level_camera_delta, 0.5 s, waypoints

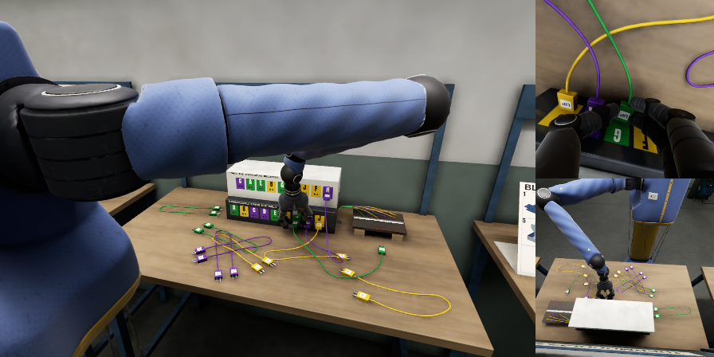R 99 620 1030, 9 94 33, -100 7 7, 15, tips 0 -20 174, 15 17 176, -15 18 177. Base. Camera 667, -1 38 92, 100 2 0

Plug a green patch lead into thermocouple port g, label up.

R503498500494494502485t500527487i500480492m500478491 B500500500
